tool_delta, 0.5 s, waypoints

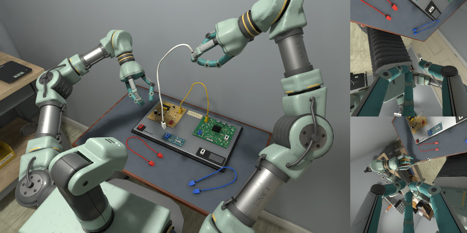R 72 343 581, -65 71 29, -3 35 -94, 13, tips 0 -16 146, 9 5 145, -14 8 146. L -118 569 653, 36 69 -63, 87 0 49, 18, tips 0 34 147, 8 -4 147, -7 -4 147. Base. Camera 1744, 1 71 71, 100 -1 0

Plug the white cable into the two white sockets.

R500500500500500500488t499511494i498499500m510487492 L466526579505502499499t500500500i499501500m501500500 B500500500
